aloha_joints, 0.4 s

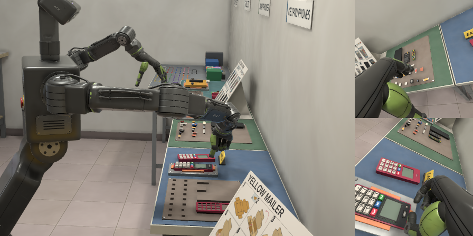R joints 91 28 -110 65 135 -49 -42, 571 -85 941, -19 10 -98, 45 89 0, 9, tips 17 30 106, 18 64 108, 6 44 74, -10 41 66, -22 40 59. L joints 85 71 -58 120 75 -90 45, 447 306 1144, 0 0 -100, -100 0 0, 96, tips 15 12 123, 21 -106 124, 4 -106 125, -13 -107 122, -28 -104 102. Torso joints 454. Base. Camera -83 -1639 1505, 31 92 -24, 95 -31 3
[1.490, 1.236, -1.004, 2.090, 1.314, -1.569, 0.787, 1.00, 0.015, 0.012, 0.123, 0.021, -0.106, 0.124, 0.004, -0.106, 0.125, -0.013, -0.107, 0.122, -0.028, -0.104, 0.102, 1.590, 0.486, -1.914, 1.127, 2.349, -0.848, -0.729, 0.09, 0.017, 0.030, 0.106, 0.018, 0.064, 0.108, 0.006, 0.044, 0.074, -0.010, 0.041, 0.066, -0.022, 0.040, 0.059, 0.454, 0.000, 0.000, 0.000]

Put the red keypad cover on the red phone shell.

[1.491, 1.236, -1.004, 2.089, 1.314, -1.569, 0.787, 1.00, 0.015, 0.012, 0.123, 0.021, -0.106, 0.124, 0.004, -0.106, 0.125, -0.013, -0.107, 0.122, -0.028, -0.104, 0.102, 1.594, 0.488, -1.912, 1.129, 2.348, -0.854, -0.725, 0.10, 0.017, 0.029, 0.107, 0.018, 0.065, 0.110, 0.006, 0.044, 0.074, -0.010, 0.041, 0.066, -0.021, 0.040, 0.059, 0.454, 0.000, 0.000, 0.000]
